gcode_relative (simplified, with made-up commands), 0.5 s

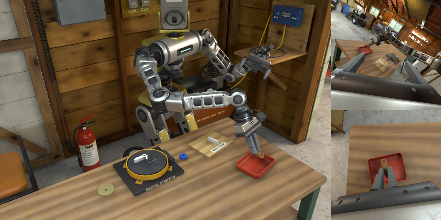R 642 -230 79, 45 -1 -89, -2 -100 0, 11. L 431 108 236, 28 -96 -7, -90 -29 32, 110. Base. Camera 1015 -1079 745, -61 62 -49, 73 69 -4

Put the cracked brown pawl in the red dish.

T1 G91 G1 X1.1 Y0.9 Z-8.7 A-0.2 B0.3 C0.5 S7.6
